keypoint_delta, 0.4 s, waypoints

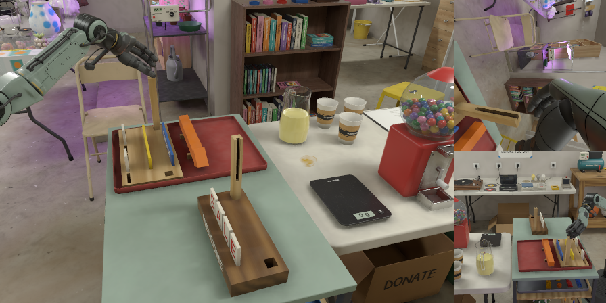R -264 396 1184, 71 68 20, -28 0 96, 62, tips 19 15 149, 27 97 150, 5 96 150, -16 97 145. Base. Camera 650, 0 52 85, 100 -1 0

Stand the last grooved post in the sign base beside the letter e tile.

R495518505502501497499500506t500500500i500500500r500500500
